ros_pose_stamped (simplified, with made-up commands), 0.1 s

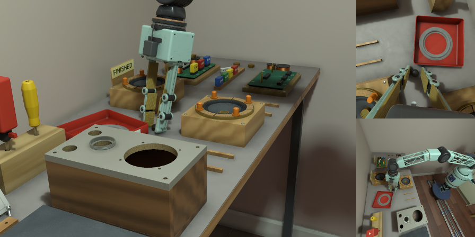R 1156 73 878, 8 22 -97, 94 -35 0, 41. Camera 614 1003 1316, 42 -83 -38, -90 -45 -2
pose: {position: {x: 1.1557, y: 0.0727, z: 0.8778}, orientation: {x: -0.816, y: -0.566, z: -0.098, w: 0.069}}
gripper: {position: 0.0413}

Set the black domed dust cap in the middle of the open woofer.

pose: {position: {x: 1.1555, y: 0.0727, z: 0.8770}, orientation: {x: -0.816, y: -0.566, z: -0.097, w: 0.069}}
gripper: {position: 0.0253}
